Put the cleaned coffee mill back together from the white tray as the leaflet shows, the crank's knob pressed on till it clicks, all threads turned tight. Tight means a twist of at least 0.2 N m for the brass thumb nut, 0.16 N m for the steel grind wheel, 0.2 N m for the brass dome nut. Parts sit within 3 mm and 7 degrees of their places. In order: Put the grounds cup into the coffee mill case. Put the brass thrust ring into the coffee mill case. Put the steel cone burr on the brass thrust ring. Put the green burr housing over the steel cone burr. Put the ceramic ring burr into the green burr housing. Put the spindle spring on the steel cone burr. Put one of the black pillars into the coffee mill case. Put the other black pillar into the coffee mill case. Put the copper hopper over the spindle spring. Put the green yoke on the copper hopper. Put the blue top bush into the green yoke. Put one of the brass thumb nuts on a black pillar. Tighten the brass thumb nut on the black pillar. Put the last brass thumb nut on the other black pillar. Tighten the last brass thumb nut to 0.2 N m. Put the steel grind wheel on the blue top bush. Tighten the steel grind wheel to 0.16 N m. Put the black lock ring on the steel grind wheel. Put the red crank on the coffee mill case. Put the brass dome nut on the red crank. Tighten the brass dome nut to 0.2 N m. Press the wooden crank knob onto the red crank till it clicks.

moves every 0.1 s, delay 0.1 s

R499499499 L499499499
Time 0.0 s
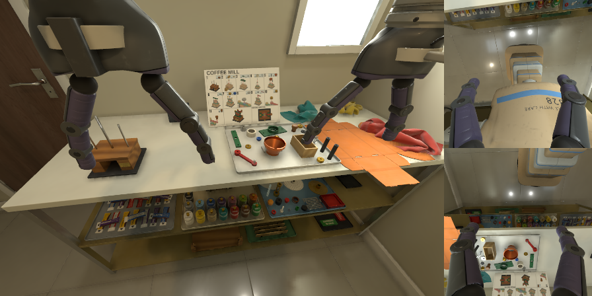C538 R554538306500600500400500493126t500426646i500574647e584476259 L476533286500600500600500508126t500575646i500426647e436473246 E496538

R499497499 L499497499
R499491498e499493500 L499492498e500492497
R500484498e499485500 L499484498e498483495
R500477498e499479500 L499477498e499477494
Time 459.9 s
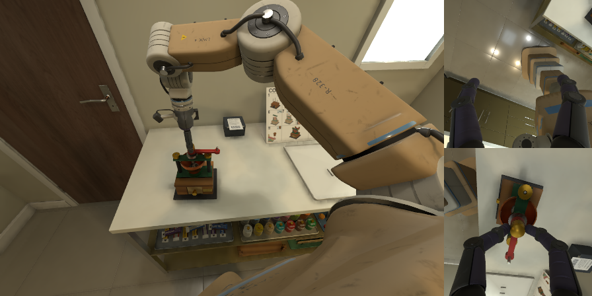C542 R472591353500600501472500596023t500479646i500519647e519512326 L396537245500600500581500559126t500575646i500426647e413474191 E464542

R502499499500442500500
R502499498500442500500t500498500
R502499499500441501500i500501500e499497498
R502499499500440500500e499501500
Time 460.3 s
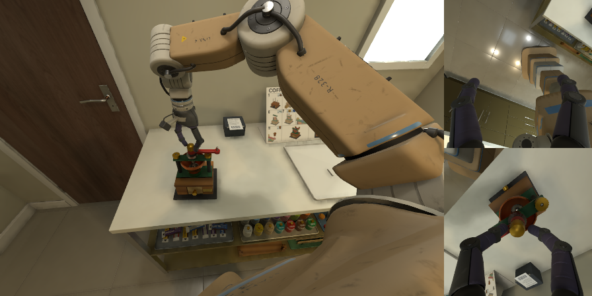C542 R472591353500600501413500550033t500475646i500524647e520509325 L396537245500600500581500559126t500575646i500426647e413474191 E464542

R502499499500440500500
R501499499500440500500e497502499
R501499499500441500500e497504500
R501499499500441500500e496504500
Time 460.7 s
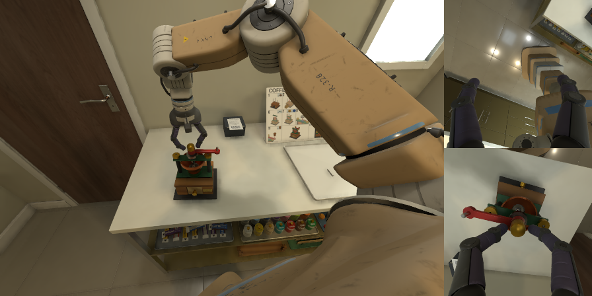C542 R472591353500600500406500467033t500475646i500525647e520508325 L396537245500600500581500559126t500575646i500426647e413474191 E464542

R502498499500441500500
R502499498500441500500e497502499
R502498498500441500500
R501499499500441500500e496505500
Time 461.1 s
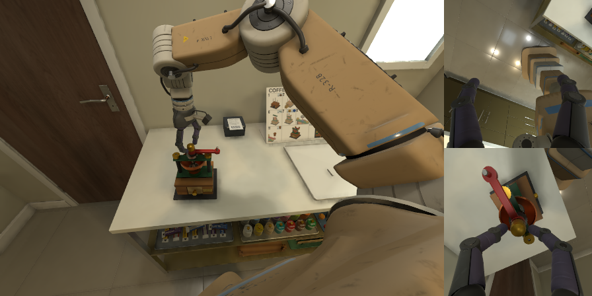C542 R472591353500600500463500407033t500475646i500525647e520508325 L396537245500600500581500559126t500575646i500426647e413474191 E464542

R501499499500441500500
R501500499500440500500e496505500
R502499499500441500500e497504500
R502499499500442500500e497503500
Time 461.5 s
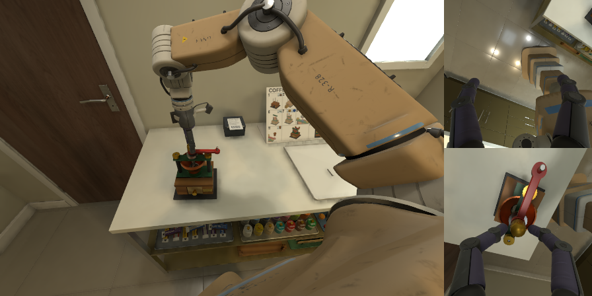C542 R472591353500600500546500411033t500475646i500525647e520508324 L396537245500600500581500559126t500575646i500426647e413474191 E464542

R501498499500441500500e498502499
R501499499500441500500
R501499499500441500500e497501498
R502498499500441500500e498503500
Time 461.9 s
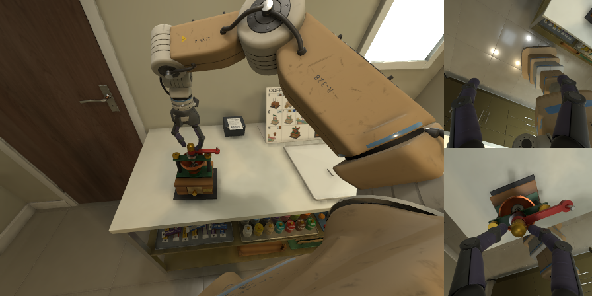C542 R472591353500600500597499475033t500475646i500525647e519508324 L396537245500600500581500559126t500575646i500426647e413474191 E464542

R502499499500442501500e499502501
R502499499500442500500e499502500
R502499499500441500500e498502500
R501499499500441500500
